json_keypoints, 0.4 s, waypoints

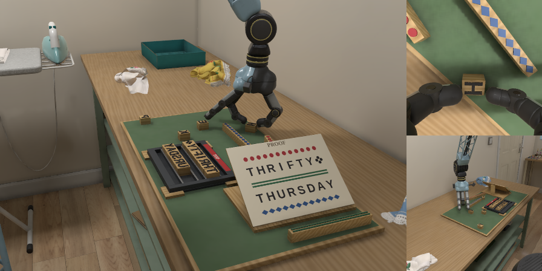R 597 444 33, -3 1 -100, -91 40 3, 29, tips 0 -27 158, 30 125 157, 0 25 160, -30 125 157. Camera 452 -630 484, 0 91 -41, 100 0 1
{"arm": {"points": [600.5, 443.3, 153.4, 619.4, 434.6, 32.8, 575.0, 454.2, 34.2], "thumb": [0.0, -27.1, 157.9], "index": [30.3, 124.7, 157.0], "middle": [0.0, 24.8, 160.0], "ring": [-30.3, 125.1, 156.6]}}

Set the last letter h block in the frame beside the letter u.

{"arm": {"points": [600.5, 443.6, 154.2, 609.8, 439.1, 33.9, 584.7, 450.2, 34.7], "thumb": [0.0, -22.1, 157.9], "index": [30.3, 125.0, 157.2], "middle": [0.0, 18.2, 160.0], "ring": [-30.3, 124.8, 156.8]}}
